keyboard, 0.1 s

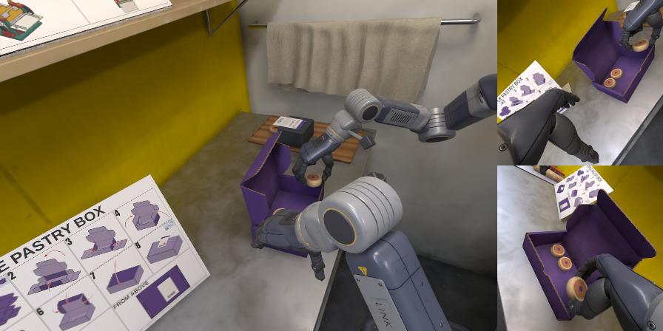R 122 526 593, -5 100 1, -99 -5 -13, 43, tips 15 15 124, 23 73 125, 6 73 125, -10 42 59, -22 40 53. L 29 446 299, 0 100 0, 67 0 -74, 96, tips 15 12 123, 21 -106 124, 4 -106 125, -13 -107 122, -28 -104 102. Base. Camera 640, -7 61 79, 99 12 0

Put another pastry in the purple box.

R> a8 f1 w1 e3 j3 x14
